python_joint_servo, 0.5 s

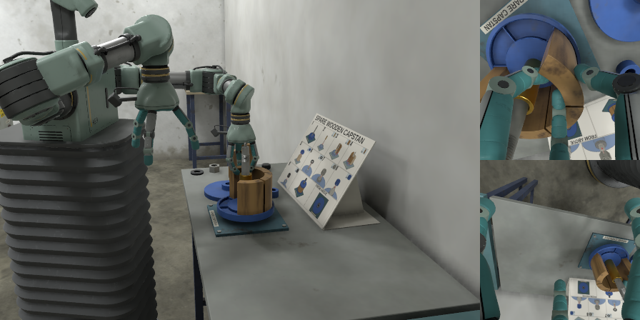R joints 116 63 -91 119 -116 130 101, 384 -320 327, 0 0 -100, 0 100 0, 142, tips 0 -82 147, 71 41 147, -71 41 147. L joints 87 25 -90 95 120 -105 30, 518 88 145, 2 -3 -100, -29 96 -3, 28, tips 0 26 147, 16 -11 147, -17 -11 147. Torso joints 384. Base. Camera 678 -1242 599, -12 95 -30, 99 12 0
right.servo_j([2.018, 1.107, -1.585, 2.071, -2.026, 2.272, 1.757])
right.gripper.move(0.142)
right.move_thumb(0.000, -0.082, 0.147)
right.move_index(0.071, 0.041, 0.147)
right.move_middle(-0.071, 0.041, 0.147)
left.servo_j([1.520, 0.443, -1.572, 1.656, 2.086, -1.831, 0.517])
left.gripper.move(0.028)
left.move_thumb(0.000, 0.026, 0.147)
left.move_index(0.016, -0.011, 0.147)
left.move_middle(-0.017, -0.011, 0.147)
torso.move(0.384)
base.move(0.000, 0.000, 0.000)

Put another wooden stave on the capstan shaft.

left.servo_j([1.518, 0.444, -1.573, 1.657, 2.083, -1.830, 0.517])
left.gripper.move(0.036)
left.move_thumb(0.000, 0.042, 0.145)
left.move_index(0.018, -0.006, 0.146)
left.move_middle(-0.016, -0.006, 0.145)
